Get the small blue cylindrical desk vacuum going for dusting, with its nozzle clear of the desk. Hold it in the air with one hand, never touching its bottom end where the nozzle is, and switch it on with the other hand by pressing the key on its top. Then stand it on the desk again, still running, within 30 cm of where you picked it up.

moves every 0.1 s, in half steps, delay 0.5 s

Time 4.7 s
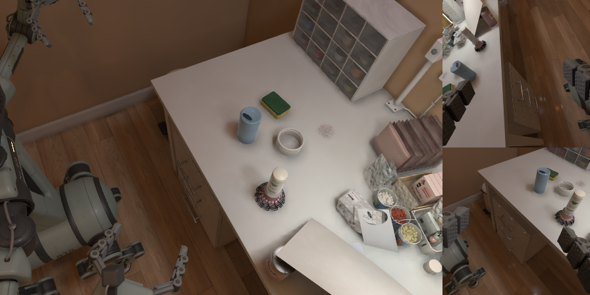C559 R476654291518546587595514473116e409686218 L407654427552550430415524454116e338698484

hold
R509506514
R520514538500502498500
R535522562503502497500
R544528576503504495500
R550532584503504495500
R549532588503504495500
R549534588503504495500
R549534588505504495500
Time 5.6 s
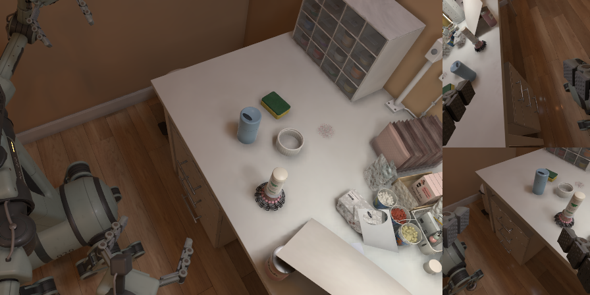C559 R479656296519546587595513472116e410686219 L407654427552550430415524454116e338698484

R551534588505504495500
R551534588504504493500
R549534588504504493500
R547536587503506495500e558536551
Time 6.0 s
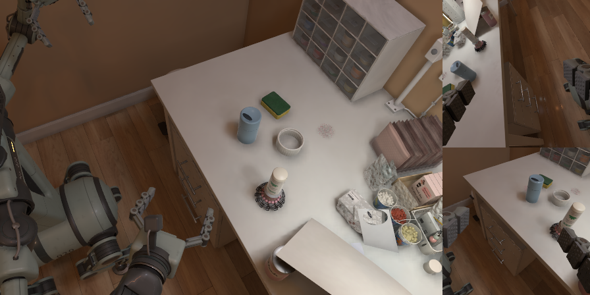C559 R489663315523544587595511470116e421690222 L407654427552550430415524454116e338698484

R547538587503506495500
R548538585503504495500
R549540586505504495500
R549540586505506495500
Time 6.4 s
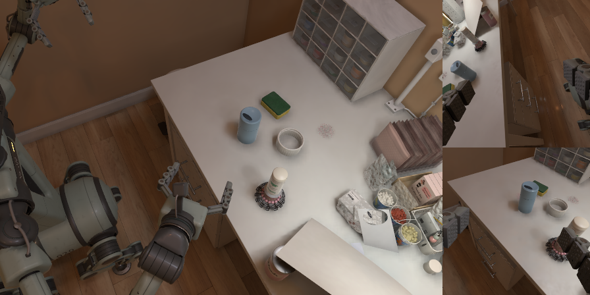C559 R501671336527540588594507468116e444705236 L407654427552550430415524454116e338698484

R548544585503506495500
R546546583503504495500
R545550581504504493500
R545554579504506493500
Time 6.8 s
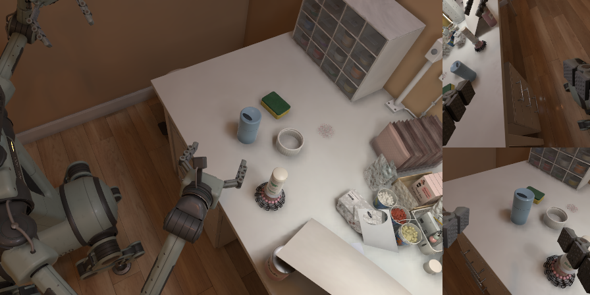C559 R512680355531537588594505465116e455712248 L407654427552550430415524454116e338698484

R535552568
R525544549501504496500
R516528526
R506512510
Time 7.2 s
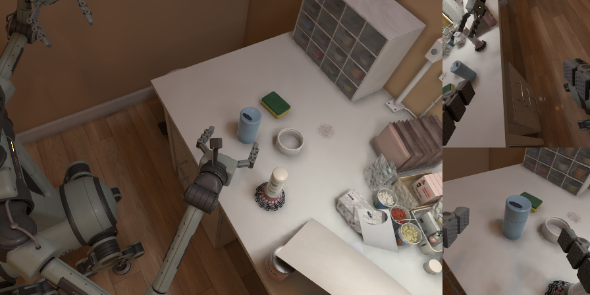C559 R521690374535533588593502462116e462718261 L407654427552550430415524454116e338698484

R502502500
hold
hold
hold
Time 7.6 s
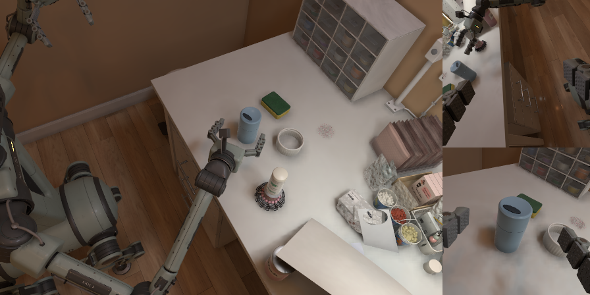C559 R527698385538531587592500460116e465722269 L407654427552550430415524454116e338698484

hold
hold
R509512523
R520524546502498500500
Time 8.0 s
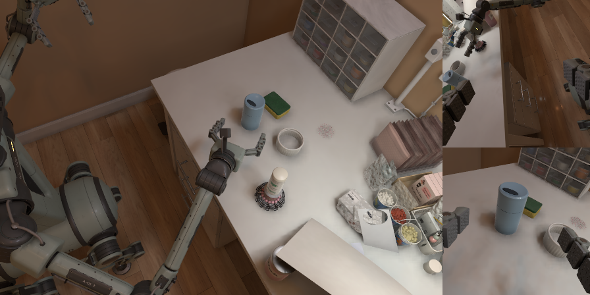C559 R527699385538531587592500460116e465723270 L407654427552550430415524454116e338698484

R526534564
R529538569500498500500
R530540573
R530542573500498498500
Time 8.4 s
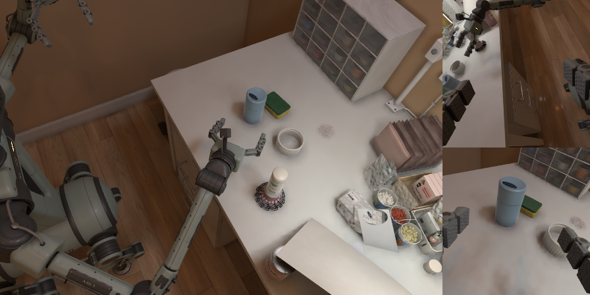C559 R528699386538531587592500460116e465723270 L407654427552550430415524454116e338698484

R529540575500498498500
R528538572500498500500
R524534565500498500500
R522530555500498500500
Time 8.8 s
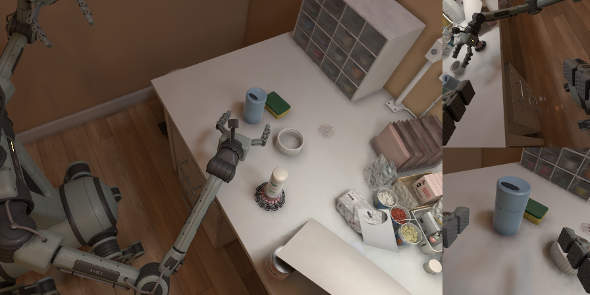C559 R534708402536531588592500462116e469726285 L407654427552550430415524454116e338698484

R517522541
R511516529
R507508514500500498500
R503502505
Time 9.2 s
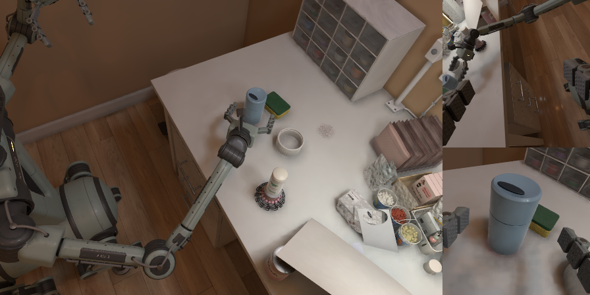C559 R540715416534531589593500464116e470727297 L407654427552550430415524454116e338698484

R500500500
hold
R500500500500500500460 L504500499500498500460
R497494505500500500460 L525500498501492504460
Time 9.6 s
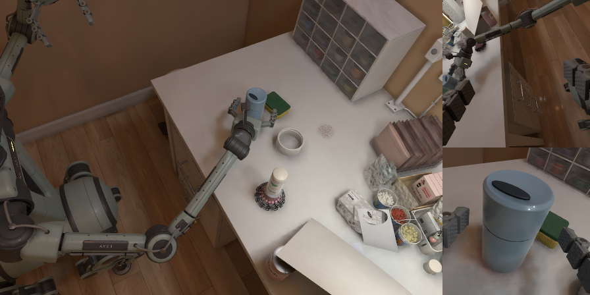C559 R543720424533531589594500465116e470727307 L407654427552550430415524454116e338698484

R493490511500500500460 L551500494500486508460
R494492509 L576502491500480510460
R495494505 L591502491501474513460
R497496503 L597502490503472513460
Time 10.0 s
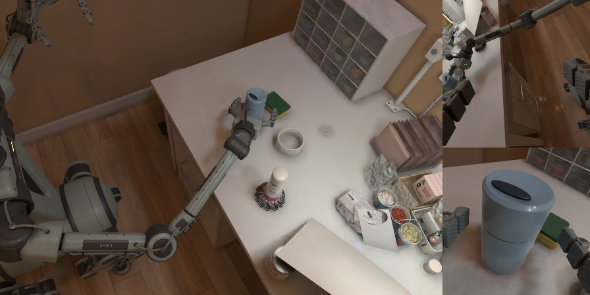C559 R543720424533531589594500465116e470727308 L407654427552550430415524454116e338698484

L597502488501472513460
L597504490501472513460
R500500500500500502460 L597504490501472513460
R500500500500500502460 L595506490501472513460
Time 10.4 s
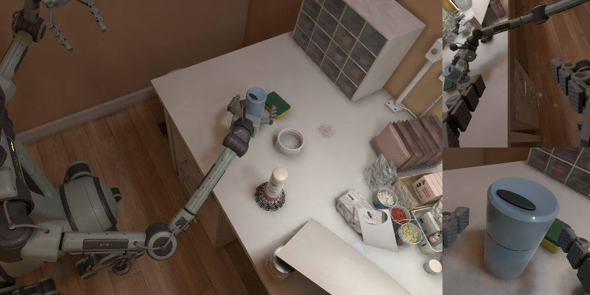C559 R542718426533531589594500465116e470727309 L420654426556553437419519444085e345695484

R500498500500500500460 L595508490501472513460
R498486500500498500460 L597510490501472513464
R494468499500496500460 L597510490501472513500
R480448497502496499490 L595514490502472511500
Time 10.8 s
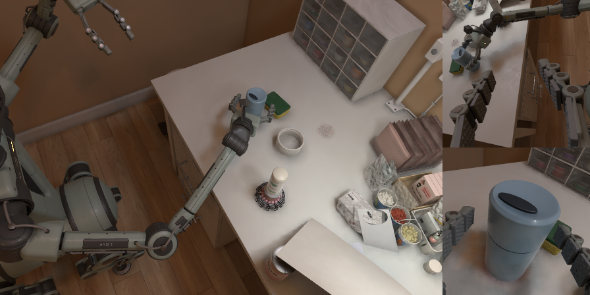C559 R541718426533531589594500465101e470727309 L441655423562561450431512429057e359687480

R466440496500494500490 L593516489502472511500
R450444494500494500490 L595520492501472513500
R438454491500494500500 L593524491501472513500
R429466489500494500500 L591530491502472511500
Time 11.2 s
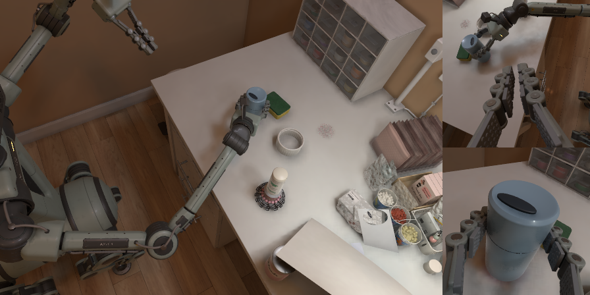C559 R541716426532531589594500466067e471726309 L462657421563568463445506416000e373679474

R424472490500494500500 L588536492502472511500
R424480492500494500500 L578544494501472513500
R430488492500492500500 L563548494501472513500
R444492493 L542546498500476508500
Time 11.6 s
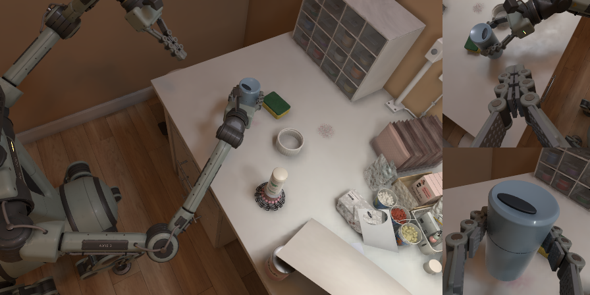C559 R532704425529531591595500469067e472722306 L483660419562575477463502407000e387672463

R460494497500496500500 L525538500501482506500
R478498499 L510522502
R492500498500498502500 L504506499
L500500500
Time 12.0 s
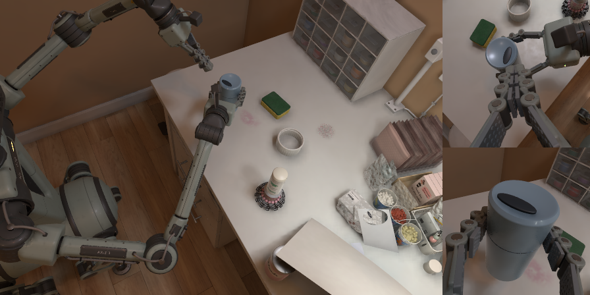C559 R515699422525531592597499474067e472722298 L502670417556582491485500401000e401667446

hold
L500502500
L500514500
L499526498
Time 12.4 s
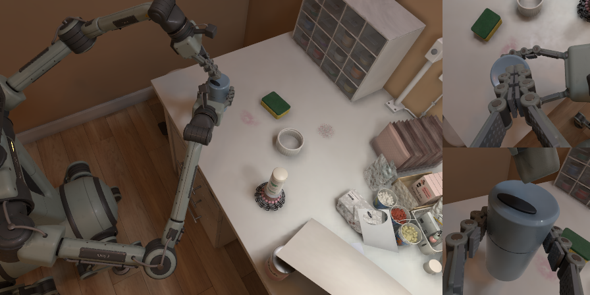C559 R509698422524531592597500475067e471723296 L505675417554584496493500400000e403668443

L499530498
R500500500 L500528500
L500522502
L500518500
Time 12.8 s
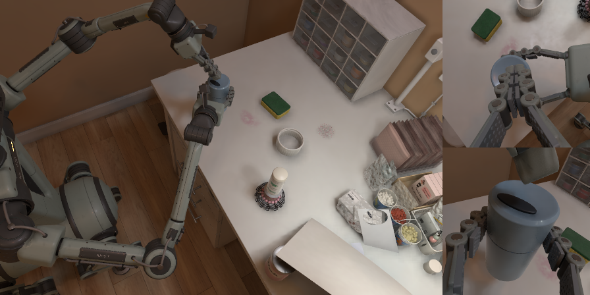C559 R509698422523531592597500476067e471723296 L506676417555584496493500400000e403668443

hold
L500510500
hold
L500510500
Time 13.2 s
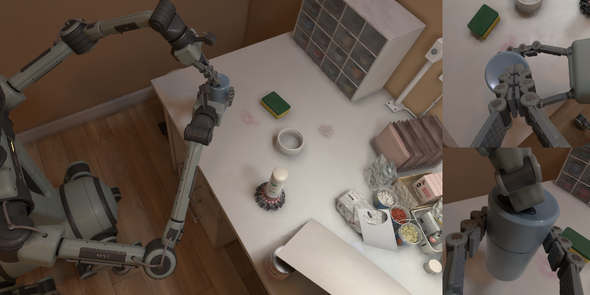C559 R509699422523532592597500476067e471723296 L505682417555583496493500400000e403672446

L500508500
L496490499
R504494499500500500500 L490472500
R522502501 L481460502
R544512506500502502500 L475456500
R562514509500504500500 L471462501
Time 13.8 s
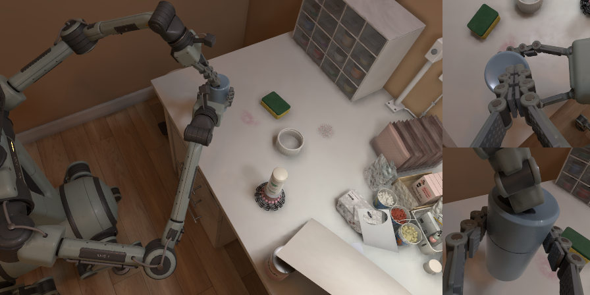C559 R509699422523531592597500476067e471723296 L505682417555583496493500400000e403673447

R572516509500506500500 L467466502
R574522507500506500500 L462472505
R572528509500506500500 L456476504
R566536508500506500500 L454482501
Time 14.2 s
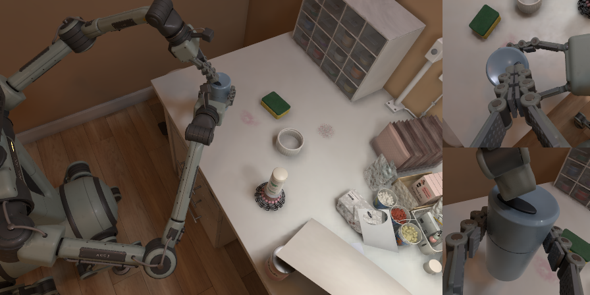C559 R511698422523531592597500476067e472723297 L503677417555584496493500400000e402670446

R558540508498506500500 L454486503
R544544504498506500500 L454492503
R530544503500506500500 L452494503500500502500
R518540500500506500500 L454496503
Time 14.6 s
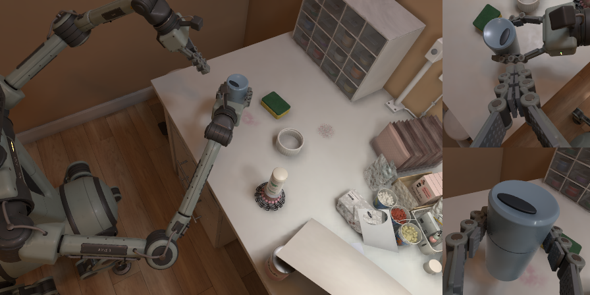C559 R526701424526531592596500473067e472722303 L496669417555584496493500400000e398666449

R510536500500506500500 L460498503
R506528501 L468500503
R502520500500502500500 L477502501
R500510500
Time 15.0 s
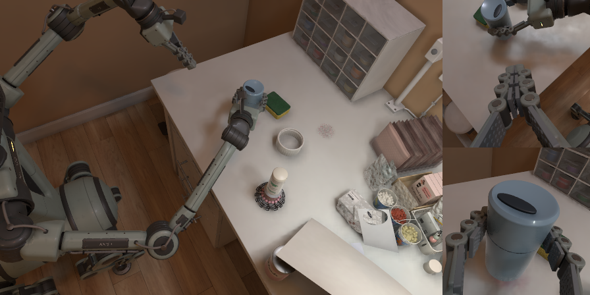C559 R539711426529531590595500469067e471723309 L484666418555583496493500400000e391666456

L496500499
hold
hold
R500504500500500500540 L502500500500500500540
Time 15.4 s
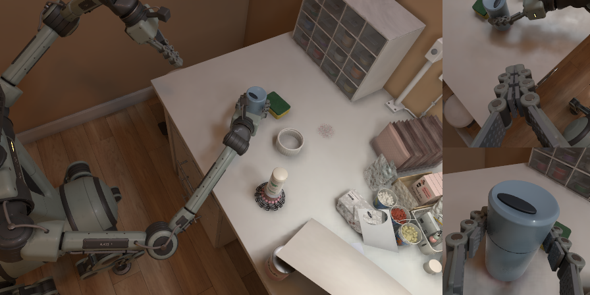C559 R541717426532531590594500466067e471726309 L477666419555584496493500400000e388666459

R500504500500500500540 L502500500500500500540
R500504500500500500540 L500500500500500500540
R500502500500500500540 L500500500500500500540
R500498500500500500540 L500500500500500500540
L500500500500500500540
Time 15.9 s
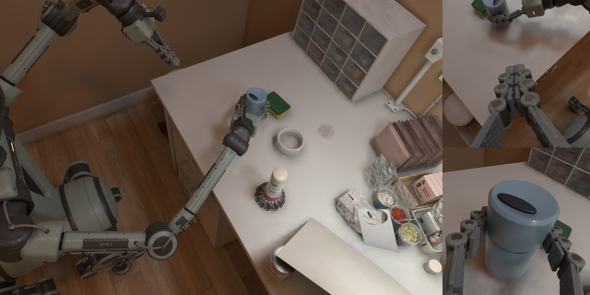C559 R542718426533531589594500465067e470726309 L475666419554584496493500400000e387667460

L500500500500500500540
R497500497 L500500500500500500540
R491492479 L500500500500500500540
R485482457 L500500500500500500540
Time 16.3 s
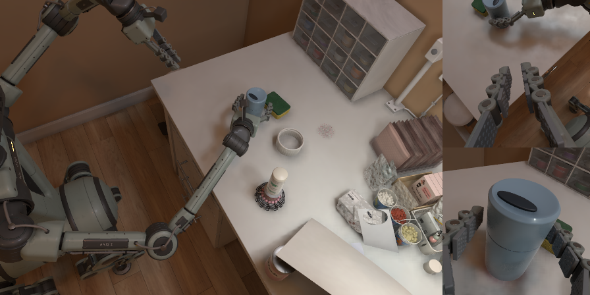C559 R542718426533531589594500465101e470726309 L475666419554584496493500400030e387667460

R479464433 L500500500500500500530
R470450421500500500500
R469438416
R471434423
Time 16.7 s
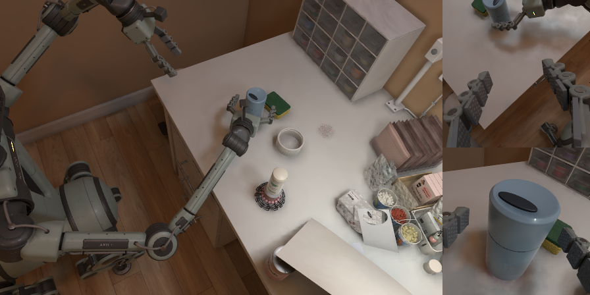C559 R541718425533531589594500466116e470726308 L475666419554584496493500400080e387667460

R477440439
R484452457
R491474477
hold
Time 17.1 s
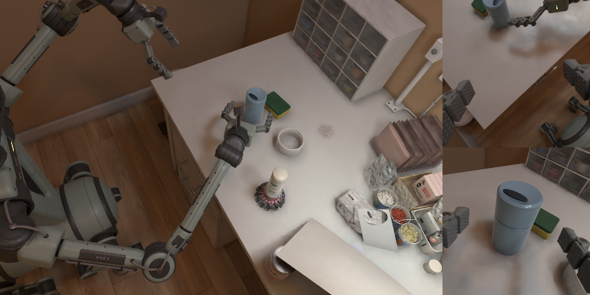C559 R536709410534531589594500465116e470726295 L475666419554584496493500400116e387667460

R500498500
hold
hold
hold
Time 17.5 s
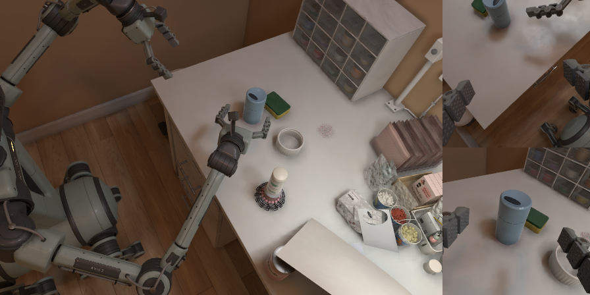C559 R531698399534531589594500465116e470722283 L475666419554584496493500400116e387667460

hold
hold
hold
hold
